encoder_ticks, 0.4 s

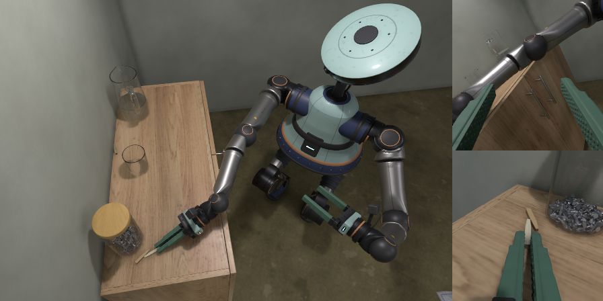R joints 90 -2 -101 19 -147 43 75, 821 -201 12, 89 -34 -30, -35 -94 0, 7. L joints 57 33 -20 84 -48 90 -74, 439 113 130, -23 -97 -7, -88 24 -40, 80. Torso joints 68. Camera 938 129 917, -49 -34 -80, -59 81 1
3076,2028,900,2262,376,2534,2900,7,2695,2425,1824,3009,1497,3068,1210,80,68

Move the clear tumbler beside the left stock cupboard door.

3115,2123,875,2467,361,2620,2966,0,2694,2425,1824,3009,1497,3067,1209,80,68
